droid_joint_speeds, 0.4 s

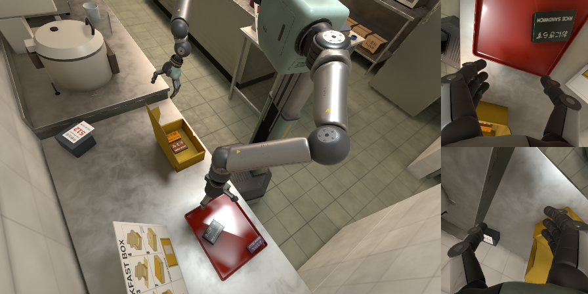R joints 85 41 -113 111 -55 -35 8, 544 -181 988, 42 1 -91, -75 57 -34, 100, tips 0 -59 145, 23 58 147, 0 58 147, -23 58 147. L joints 79 64 -112 93 -58 -6 -31, 458 426 914, -1 0 -100, 86 51 -1, 95, tips 0 57 145, 23 -55 147, 0 -55 147, -23 -55 147. Torso joints 910. Base. Camera 660 730 1780, -29 -50 -81, -94 31 15

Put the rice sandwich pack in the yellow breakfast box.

[0.00, 0.00, 0.00, 0.00, 0.00, 0.00, 0.00, 0.21, 0.000, 0.000, 0.000, 0.000, 0.000, 0.000, 0.000, 0.000, 0.000, 0.000, 0.000, 0.000, 0.02, 0.04, -0.15, -0.69, 0.15, 0.42, -0.38, 0.24, 0.000, 0.000, 0.000, 0.000, 0.000, 0.000, 0.000, 0.000, 0.000, 0.000, 0.000, 0.000, -0.001, 0.000, 0.000, 0.000]
